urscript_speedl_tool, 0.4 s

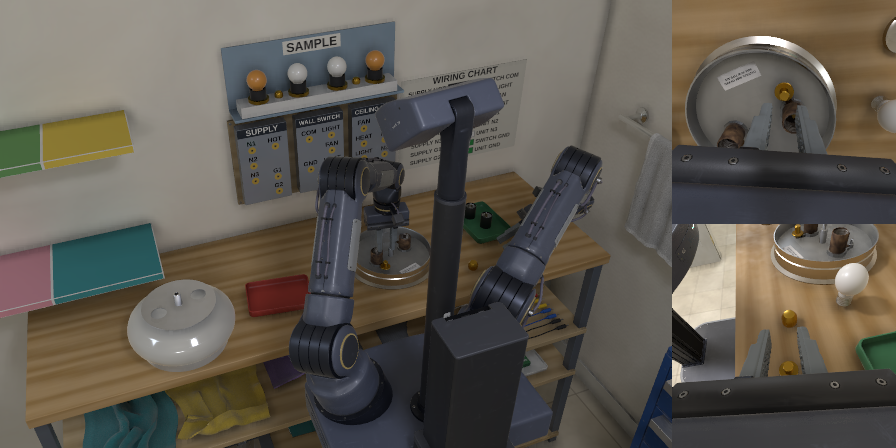R 430 1104 1432, -84 50 -19, -23 0 97, 28. L 104 1081 1402, 0 100 0, -98 0 -18, 25. Base. Camera 2042, -2 58 81, 100 3 0

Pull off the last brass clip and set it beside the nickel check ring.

speedl(in_tool([0.080, 0.043, 0.060, 1.25, -0.81, -1.13]), a=5) # right
rq_move(190) # right
speedl(in_tool([-0.001, 0.000, 0.000, 0.00, 0.00, 0.00]), a=5) # left
rq_move(197) # left
set_base([0.000, 0.000, 0.000])
